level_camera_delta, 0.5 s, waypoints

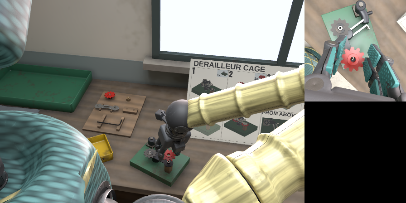R 43 776 730, -13 92 36, 94 0 34, 45. Camera 897, -1 62 78, 100 1 0

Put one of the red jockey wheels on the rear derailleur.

R501521497500500500490
